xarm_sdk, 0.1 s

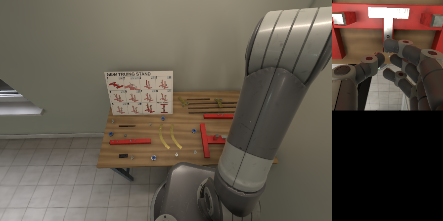R 357 -140 104, 0 0 -100, 18 -98 0, 8, tips 0 -17 176, 30 1 172, 0 14 178, -30 2 172. Base. Camera 9 172 860, 54 12 -83, 22 -98 0
arm.set_servo_cartesian([356.9, -140.0, 104.3, -180.0, 0.1, 10.7])
arm.set_gripper_position(45)
arm.move_thumb(0.0, -17.0, 175.7)
arm.move_index(30.3, 1.4, 172.1)
arm.move_middle(0.0, 14.4, 177.8)
arm.move_ring(-30.3, 2.2, 172.1)
base.move(0.0, 0.0, 0.0)

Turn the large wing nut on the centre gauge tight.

arm.set_servo_cartesian([357.0, -140.5, 99.3, -180.0, 0.1, 10.7])
arm.move_thumb(0.0, -17.3, 175.7)
arm.move_index(30.3, 2.0, 172.5)
arm.move_middle(0.0, 14.3, 177.9)
arm.move_ring(-30.3, 2.1, 172.0)
